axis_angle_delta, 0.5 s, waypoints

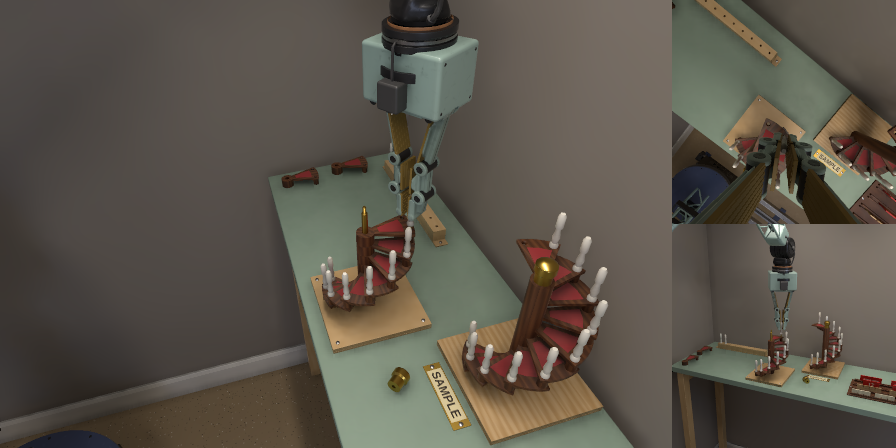R 933 -97 231, 0 0 -100, 50 -87 0, 8. Base. Camera 696 -617 652, 17 76 -63, 96 -27 -7

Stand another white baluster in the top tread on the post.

position: 0.0 0.1 -1.5; rotation: 0.64 -0.68 0.36 0.1; gripper: 0.0
base: 0.0 0.0 0.0
